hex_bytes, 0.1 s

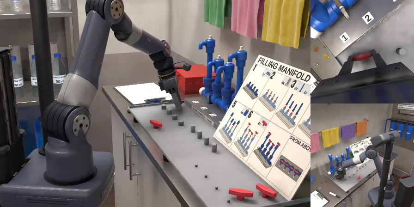R 88 515 1546, 34 94 -2, -6 0 -100, 57. Base. Camera 580, 0 31 95, 100 1 0

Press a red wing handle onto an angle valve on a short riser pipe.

7F88018097F97FD7FE922800800800
